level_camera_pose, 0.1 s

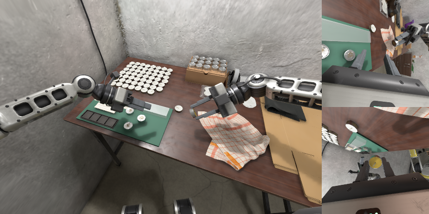R 133 380 310, -84 54 -8, 36 44 -82, 36. L -64 379 330, 83 56 8, 52 -71 -47, 52. Base. Head -6 49. Camera 1235, 0 75 66, 100 0 0
R533595327416554492536544418036 L484595333583556508552429453052 B500500500 E500500

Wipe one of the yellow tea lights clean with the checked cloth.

R540598326426567492544539419032 L483597333573568507563437454052
